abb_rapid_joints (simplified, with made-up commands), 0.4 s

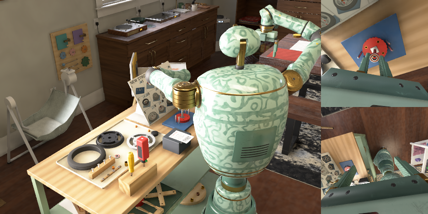R joints 141 55 -108 101 -110 133 -135, 408 -300 449, 0 0 -100, -74 -67 0, 110. L joints 92 20 -110 73 117 -83 82, 538 124 96, 0 1 -100, 8 -100 -1, 27. Torso joints 387. Base. Camera -1166 571 1050, 87 -16 -47, -20 -98 -3
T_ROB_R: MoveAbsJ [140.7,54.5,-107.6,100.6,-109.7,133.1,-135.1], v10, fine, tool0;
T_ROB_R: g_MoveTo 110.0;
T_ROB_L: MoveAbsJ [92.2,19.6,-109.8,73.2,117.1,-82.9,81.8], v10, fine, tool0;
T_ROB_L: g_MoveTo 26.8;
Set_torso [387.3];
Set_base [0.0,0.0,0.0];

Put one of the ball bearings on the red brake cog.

T_ROB_L: MoveAbsJ [90.9,19.1,-109.9,72.1,116.0,-81.9,81.2], v30, fine, tool0;
T_ROB_L: g_MoveTo 0.3;
